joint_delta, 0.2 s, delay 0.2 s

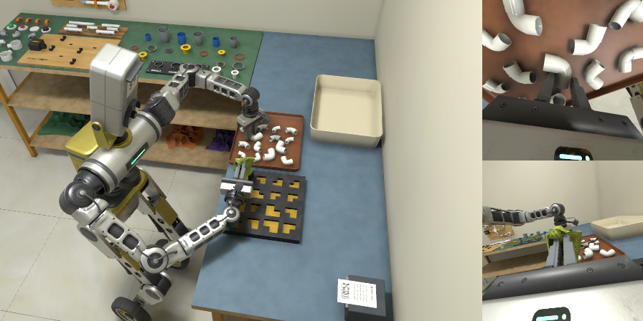R joints 51 4 -70 74 -28 43 -98, 382 222 158, -25 94 21, 97 26 0, 6. L joints 120 107 -124 109 -100 88 -18, 282 507 28, 0 0 -100, -39 -92 0, 31. Torso joints 360. Base. Camera 855 -704 1292, -31 61 -73, 90 44 -2

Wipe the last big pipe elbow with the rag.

R500500500500500500500499 L500500500500500499499509 B500500500
